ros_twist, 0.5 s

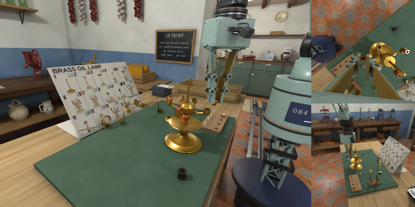R 634 -358 197, -2 0 -100, 70 -71 -1, 18. Camera 1180 -260 355, -79 -50 -35, -55 84 3

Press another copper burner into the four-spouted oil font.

twist: {linear: {x: 0.131, y: -0.008, z: 0.043}, angular: {x: 0.00, y: 0.00, z: 0.00}}
gripper: {position: 0.009}
